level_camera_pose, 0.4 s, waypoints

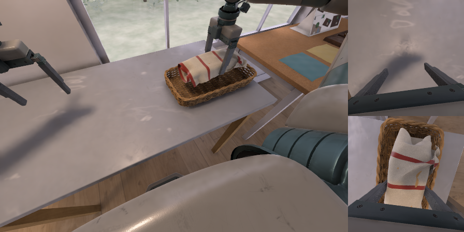R 187 347 526, 0 100 0, 42 0 -91, 113. L -456 323 304, 0 100 0, 92 0 40, 128. Base. Camera 454, 0 83 56, 100 0 0
R547587381500600500542500409113 L386581326500600500592500540128 B500500500

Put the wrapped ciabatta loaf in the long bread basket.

R547596381500600500542500409106
